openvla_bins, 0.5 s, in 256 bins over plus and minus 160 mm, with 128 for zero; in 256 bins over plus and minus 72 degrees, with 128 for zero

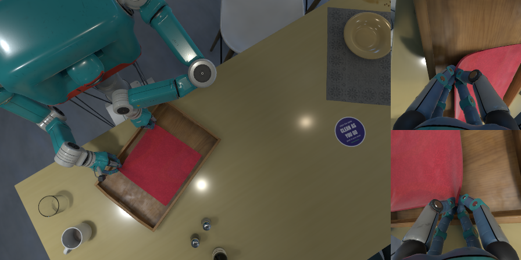R -314 145 1044, 55 29 78, -82 4 57, 0, tips 0 -6 124, 9 0 124, 0 6 127, -4 0 123. L -185 -18 1074, 31 36 88, 94 -24 -23, 0, tips 0 4 123, 8 0 128, 0 -10 126, -5 0 127. Camera 1106, -1 -15 -99

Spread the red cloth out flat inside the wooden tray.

129 129 125 128 128 128 65 128 90 147 172 128 156 128 178 160 82 128 157 128 129 126 128 128 128 61 128 166 147 179 128 159 128 84 158 74 128 160
